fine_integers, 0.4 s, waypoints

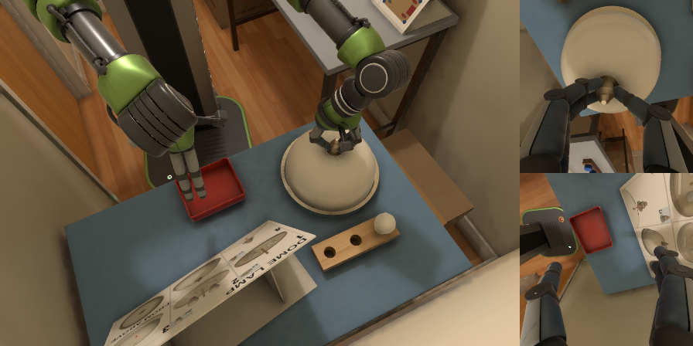R 562 79 271, 0 0 -100, 100 0 0, 126, tips 0 -75 146, 12 74 147, -12 74 147. L 524 389 146, 1 8 -100, -18 -98 -8, 14, tips 0 17 144, 12 -12 144, -12 -16 146. Base. Camera 933 169 868, -46 5 -89, 20 98 -5
56187,7940,27130,-22206,-22211,46,12610,0,-7485,14559,1151,7362,14674,-1151,7362,14674,52353,38947,14565,-30474,2739,33,1353,0,1664,14384,1151,-1237,14418,-1152,-1562,14563,0,0,0

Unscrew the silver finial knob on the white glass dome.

56154,7972,27143,-22208,-22211,57,12610,0,-7483,14560,1152,7360,14675,-1151,7360,14675,52200,39167,14655,-27550,-13676,562,0,0,-603,13275,1151,27,13811,-1151,265,13824,6,4,4
